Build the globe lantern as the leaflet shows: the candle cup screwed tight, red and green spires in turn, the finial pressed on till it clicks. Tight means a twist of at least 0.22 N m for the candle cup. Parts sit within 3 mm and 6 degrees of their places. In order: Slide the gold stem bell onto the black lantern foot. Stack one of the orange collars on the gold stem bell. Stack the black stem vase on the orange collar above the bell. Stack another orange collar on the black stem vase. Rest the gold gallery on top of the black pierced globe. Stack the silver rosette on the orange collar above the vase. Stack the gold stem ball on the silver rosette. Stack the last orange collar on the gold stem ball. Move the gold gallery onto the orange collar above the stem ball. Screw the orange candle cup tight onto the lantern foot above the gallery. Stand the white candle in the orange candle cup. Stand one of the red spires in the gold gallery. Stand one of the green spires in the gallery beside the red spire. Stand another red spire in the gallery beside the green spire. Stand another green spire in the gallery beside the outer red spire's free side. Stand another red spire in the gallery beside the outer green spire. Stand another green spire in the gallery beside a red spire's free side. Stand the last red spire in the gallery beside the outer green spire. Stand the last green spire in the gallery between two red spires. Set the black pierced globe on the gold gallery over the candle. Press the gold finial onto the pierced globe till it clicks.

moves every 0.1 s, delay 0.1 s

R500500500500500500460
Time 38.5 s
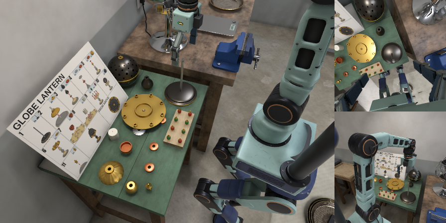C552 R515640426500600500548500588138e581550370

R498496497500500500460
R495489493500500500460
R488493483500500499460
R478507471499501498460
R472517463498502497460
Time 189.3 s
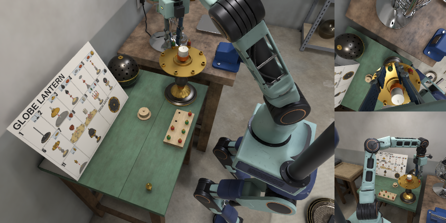C552 R506642449501600500591499542032e537567365

R509475481500503500500e515489482
R512469474501505500500e521486475
R514469466502507500500e528485468
R516474460502509500500e529488463
R515484456502510499500e524495458
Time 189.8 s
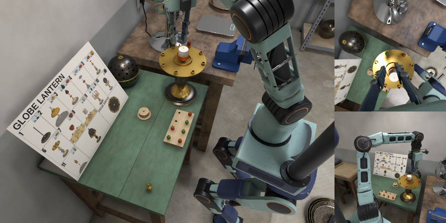C552 R512628435500600503594499534032e550560350

R514495454502511499500e516504453
R513507453502512499500e508513448
R512516455502512499500e502520448
R510526458502513499500
R509534462503513499500
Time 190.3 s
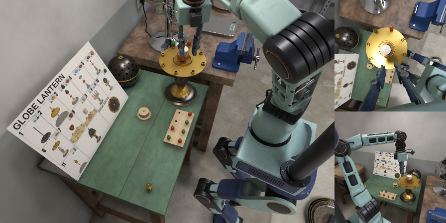C552 R519631408501600509600499510032e555568321

R507539470503513499500
R506544475502513500500
R504547481502512500500
R503550487503512500500
R502549493503510500500
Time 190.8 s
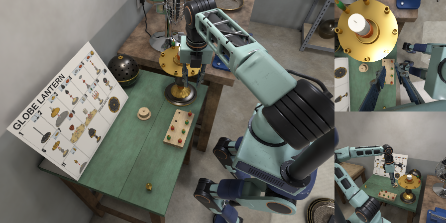C552 R522653396503599514599499488032e553583303

R501548497502509500500
R500542499501508500500
R500534500501505501500
R501524500501503501500
R500515500
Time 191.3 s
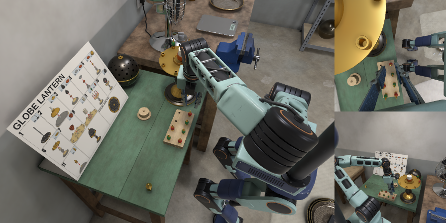C552 R522677395505598517597499474032e546591301

R500508500
hold
hold
hold
R499507500e496505499
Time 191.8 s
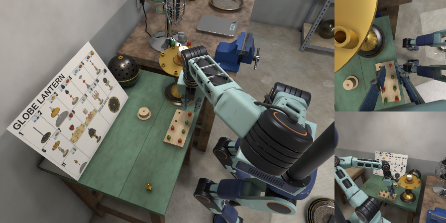C552 R522680394505598517596500473032e546591301

R499515500
R499519500
R500520500501500501500
R501516500
R501510500
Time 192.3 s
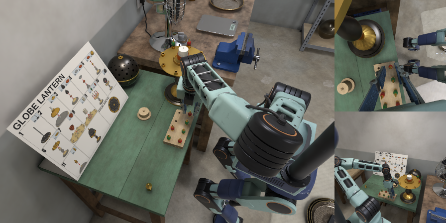C552 R522689394505598518596500473032e543594301

R500505500
hold
hold
R500500500500500500479
hold
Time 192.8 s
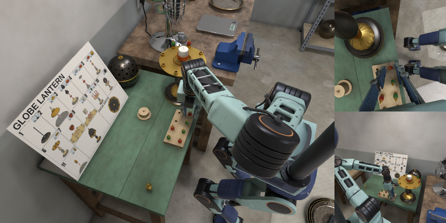C552 R522690394505598518596500474026e542594301

hold
hold
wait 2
R500499500500500500495
R499490499
R499479499
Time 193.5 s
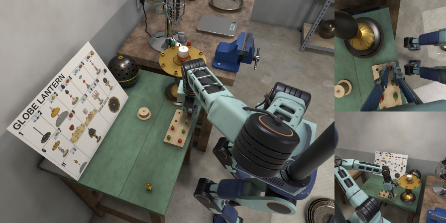C552 R522689394505598518596500473015e543594301

R499466500500499500500e512493496
R500457500500498500500e514492497
R500450500500498500500e516489498
R500448501500498499500e513488501
R498446502500497499500e509488504
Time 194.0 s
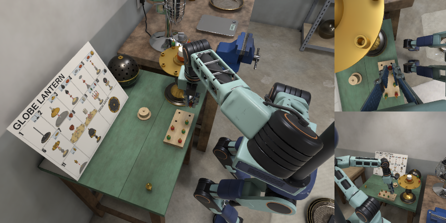C552 R522667394503598518597501476015e552588299

R496448505499497499500e505486509
R490450512500497499500e498483517
R484455520500496500500e491481524
R476466528500496500500
R470479535500496500500
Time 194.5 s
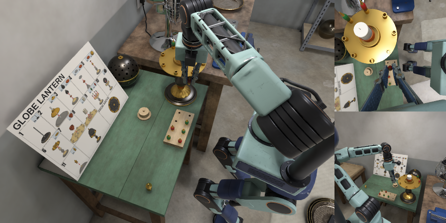C552 R517641401503598518598501482015e549579310

R466488541500496500500
R466494544500497501500
R470495544501497502500
R474495544501497502500e477498540
R480497540501497502500
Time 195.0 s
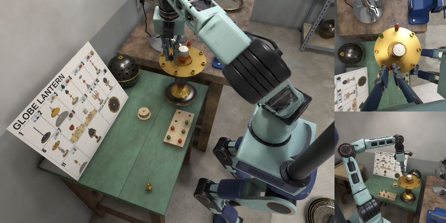C552 R500635424503598518599499488015e535574335

R486500534
R492504522501499501500
R496509511
R498507503
hold
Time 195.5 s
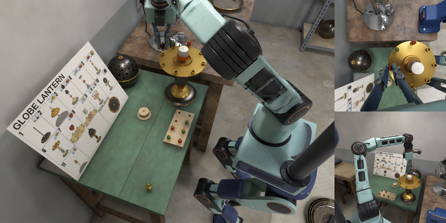C552 R495637437502598518600500490015e530575344

hold
R500506500
R500511501
R500512501
R500510500
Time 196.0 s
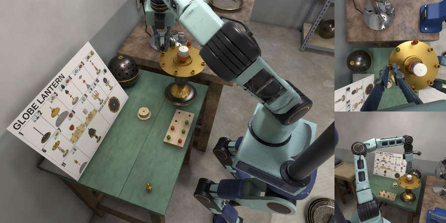C552 R495641437502598518600500490015e530576343

R500506499
hold
hold
R500501500500500500517
hold
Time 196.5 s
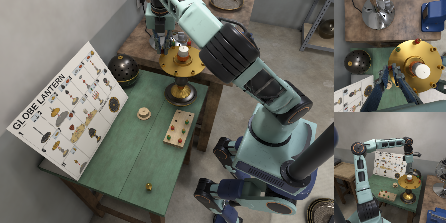C552 R495642437502598519600500490015e529576343

hold
hold
hold
hold
R499498495
R498496485
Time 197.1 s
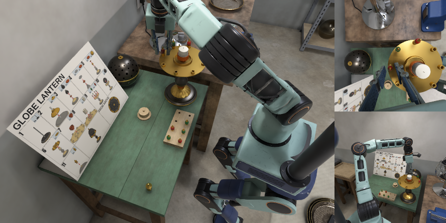C552 R495642436501598519600500490032e530576342

R499494472499499500500e509500479
R500493460498497500500
R505491454498496500500
R513490452497494499500
R521495453496493499500e531494469
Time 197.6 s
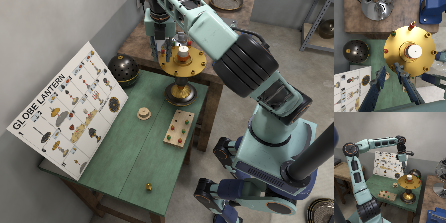C552 R497638414500599516600501497032e541573327

R527506459496493499500
R528519464495492499500
R525531469495492499500
R521541474495492498500
R518546478495492498500
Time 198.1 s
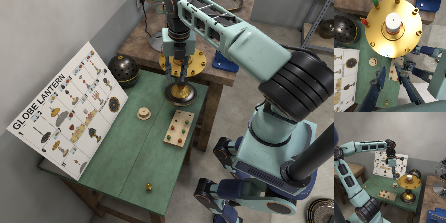C552 R509648396498600509599501510032e555572314

R516546481496492499500
R515545482497493500500
R513543484497494500500e501501499
R510537487497495499500
R507528491
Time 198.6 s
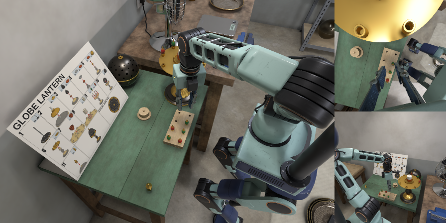C552 R517674386499600501597500525032e557572313

R504519495
R502511498
R501504500
hold
hold
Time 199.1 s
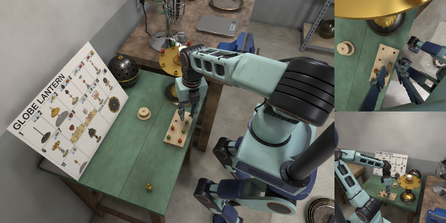C552 R518680385500600501597500525032e556572313

hold
R500507500
R500515500
R500520500
R500520500500499500500
R500517501
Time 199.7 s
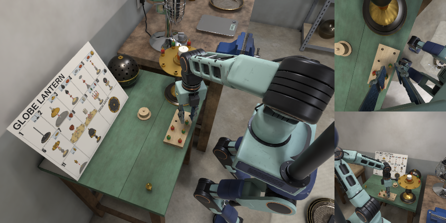C552 R518687385500600501597500525032e552573316

R500511501
R500505500
hold
hold
R500500500500500500479
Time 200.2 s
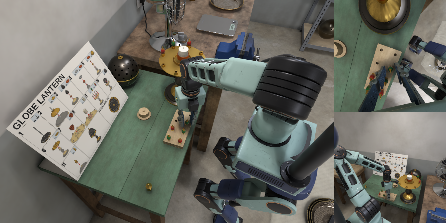C552 R518691385500600501597500526031e550574317

hold
hold
hold
R500498500
R500490499
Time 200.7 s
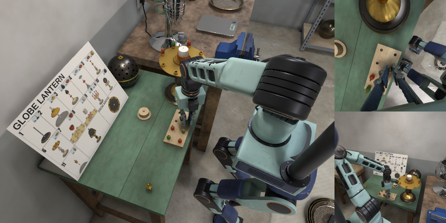C552 R518691385500600501597500526014e550574317

R500479499500500500496e512497493
R500466499e518496491
R500457500e521496491
R500451502e520496492
R501448504e516496495
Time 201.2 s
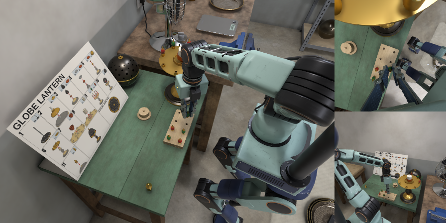C552 R518668385499600501597501526014e561571312

R502448508e511495500
R504449514e506493506
R506454523e501490515
R508458531
R511466540
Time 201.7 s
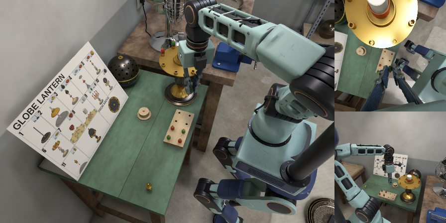C552 R522642396499600501597500526014e564567317

R512475546
R512483550
R513490551
R514496551
R513500549
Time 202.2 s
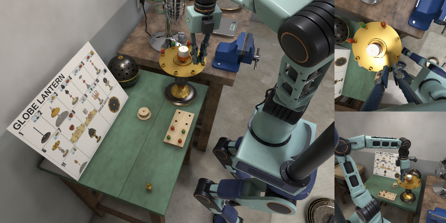C552 R529636421500600500597500525014e562557340

R511503544e509488543
R509504536
R506504526
R503503516
R502502508
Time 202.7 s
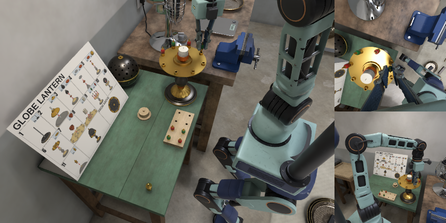C552 R534637438500600500597500525014e566553357

hold
hold
hold
R499505500
R500510500
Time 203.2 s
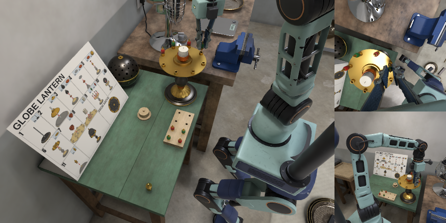C552 R534638439500600501597500526014e565553358

R500512500500501501500
R500510500
R500506500
hold
hold
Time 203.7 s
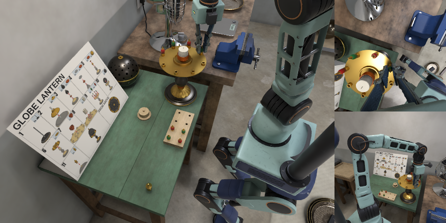C552 R534643439499600501597500525014e565553358

R500500500500500500517
hold
hold
hold
R500499499
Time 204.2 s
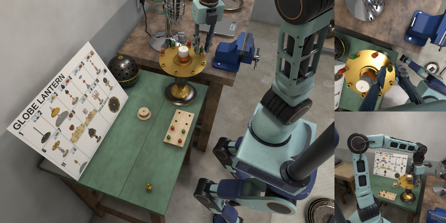C552 R534643439499600501597500525032e565553358

R502495492
R504490483
R506485471500499500500
R505482462
R498486455500498500500
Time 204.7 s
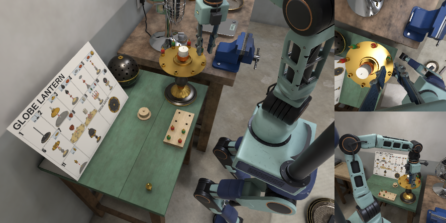C552 R536636427499600502597501525032e566555344

R491495451499497499500
R483507454499497499500
R476517459499497499500
R473524463499496499500e500510480
R472529466499496500500
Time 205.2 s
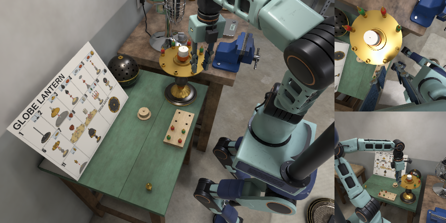C552 R524643402500600502595500533032e563563323

R475532468499497500500
R476535470499497500500
R477538472500496500500
R479538474500496501500
R480538475500497501500
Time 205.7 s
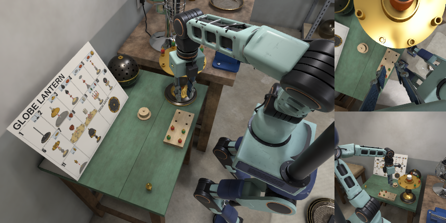C552 R511663386500600502592499539032e560568316

R480538476500498501500
R484534480499498501500
R488529485
R492520492500499501500
R496513497
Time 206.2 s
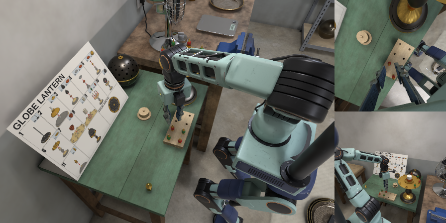C552 R503679378500600501591499541032e554573314

R499507499
hold
hold
hold
R500507500
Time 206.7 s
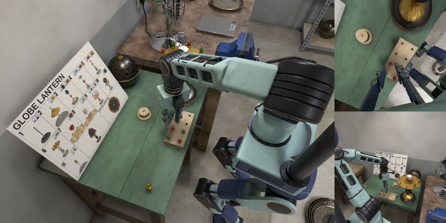C552 R503680378499600501591500541032e554573314

R501515500
R501520500e489507499
R500520500
R500517500
R500511500
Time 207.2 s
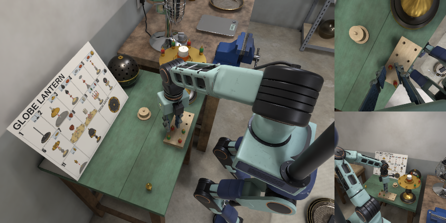C552 R504690378500600501591500541032e548576314

R500505500
hold
hold
R500500500500500500479
hold
hold
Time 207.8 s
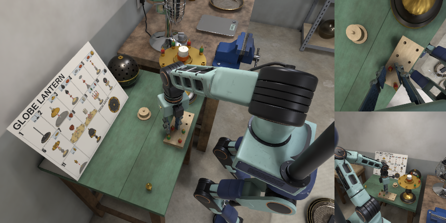C552 R504691378500600501591500541022e548576315

hold
hold
hold
R500498500
R500491500
R500482499
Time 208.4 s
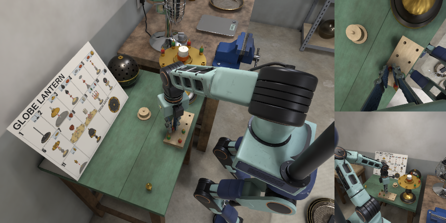C552 R504689378500600501591500541014e549576315

R500470500e516492498
R501460501e519491498
R502454503e520490500
R504453507e518490502
R508453512e515490505
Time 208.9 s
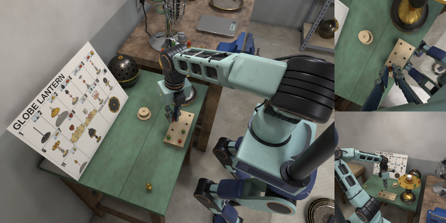C552 R504668379499600501591500541014e559570314

R511454517e512489507
R515459522e509489511
R518464528e506490514
R521469533e503489517
R524474536
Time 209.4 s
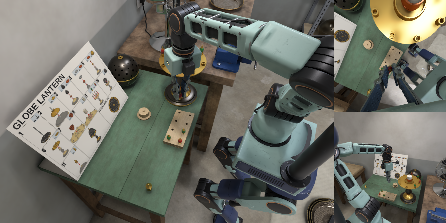C552 R512647390499600501591500541014e565564320

R525480539
R526485540
R526490540
R525493538
R521496533
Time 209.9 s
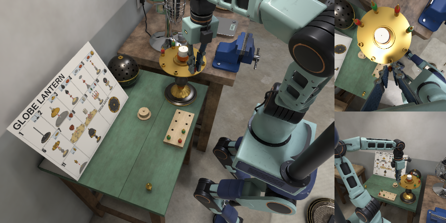C552 R528638414500600500591500541014e566557334

R517499527
R512500519
R508499512
R503499505
hold
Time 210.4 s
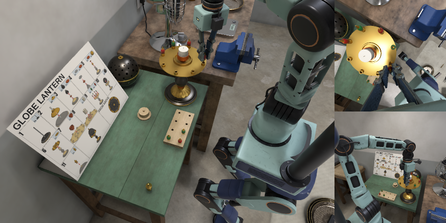C552 R535637423500600501591500541014e567555341

hold
R500506500e504499503
R500511500
R500511500
R500510500
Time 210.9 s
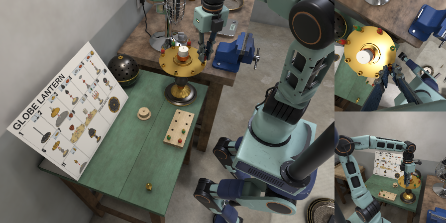C552 R534641423500600501591499541014e568555342

R500506500
R500502500500500501500
hold
R500500500
R500500500500500500517
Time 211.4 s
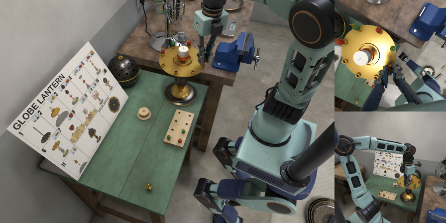C552 R535643423499600501591500541014e568555342

hold
hold
hold
R500499499
R502494494
